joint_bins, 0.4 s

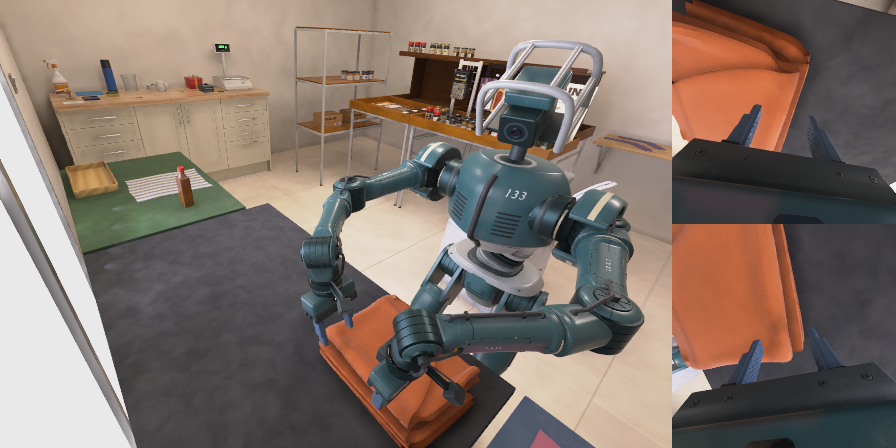R joints 86 11 -82 52 -86 91 -48, 571 -48 912, -12 17 -98, 99 0 -12, 61. L joints 89 20 -89 55 101 -90 -55, 578 123 913, -13 -18 -98, 99 -1 -13, 61. Torso joints 349. Base. Camera 915 325 1487, -56 -65 -51, -77 63 5

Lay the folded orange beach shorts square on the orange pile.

140 135 133 143 133 138 138 160 140 136 134 142 129 116 137 160 128 128 128 128
